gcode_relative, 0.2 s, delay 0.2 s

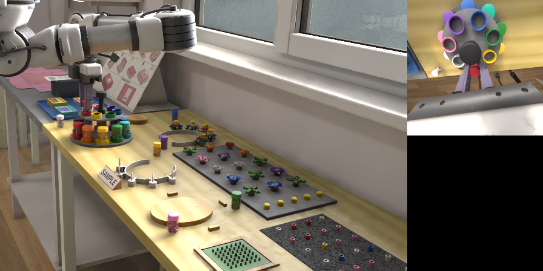R 431 265 109, -1 0 -100, 30 -95 0, 21. Base. Camera 256 -1178 488, 33 89 -31, 94 -33 5

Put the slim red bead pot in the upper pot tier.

G91 G1 X0.0 Y0.0 Z0.0 A0.0 B0.0 C0.0 S36.2
